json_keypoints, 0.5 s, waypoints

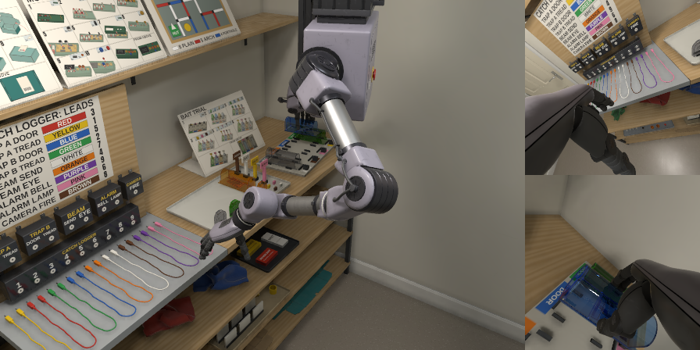R 267 -736 133, -1 0 -100, -19 -98 0, 50, tips 16 13 125, 23 77 126, 5 77 125, -13 77 122, -34 74 109. L 246 377 204, 0 0 -100, -100 0 0, 96, tips 15 12 123, 26 -105 124, 5 -106 125, -16 -106 122, -40 -102 103. Base. Camera -170 1392 1060, 25 -84 -49, -96 -28 -2
{"right": {"points": [267.9, -736.8, 253.4, 273.7, -702.2, 133.5, 260.3, -770.5, 133.3], "thumb": [15.7, 12.7, 124.6], "index": [23.2, 77.5, 125.8], "middle": [5.0, 77.1, 125.4], "ring": [-13.4, 76.9, 121.7], "little": [-33.8, 74.4, 109.2]}, "left": {"points": [245.5, 376.8, 324.1, 187.5, 376.8, 204.1, 303.5, 376.8, 204.1], "thumb": [15.0, 12.0, 123.1], "index": [25.9, -105.4, 124.4], "middle": [5.0, -106.2, 125.3], "ring": [-16.1, -106.3, 121.7], "little": [-39.7, -102.0, 103.2]}, "base": [0.0, 0.0, 0.000]}

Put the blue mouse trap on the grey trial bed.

{"right": {"points": [266.1, -736.8, 232.7, 270.7, -710.0, 112.7, 260.2, -763.6, 112.7], "thumb": [15.7, 29.7, 122.6], "index": [23.2, 68.4, 124.6], "middle": [5.0, 72.8, 124.9], "ring": [-13.4, 75.5, 121.5], "little": [-35.9, 73.7, 109.4]}, "left": {"points": [245.6, 376.8, 324.1, 187.6, 376.8, 204.1, 303.6, 376.8, 204.1]}}
